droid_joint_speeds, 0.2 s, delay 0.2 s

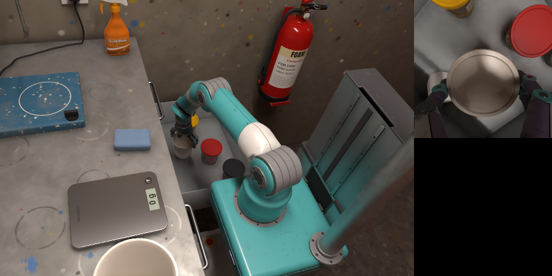R joints 77 85 65 -31 29 156, 129 -482 158, -14 -16 -98, -77 64 0, 88, tips 0 -53 123, 10 50 124, -10 49 124. Torso joints 501. Camera 454 404 1288, -28 -59 -76, -95 29 13

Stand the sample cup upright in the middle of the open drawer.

[0.02, 0.36, -0.44, 0.18, 0.09, -0.24, 0.31, 0.000, 0.000, 0.000, 0.000, 0.000, 0.000, 0.000, 0.000, 0.000, 0.000]
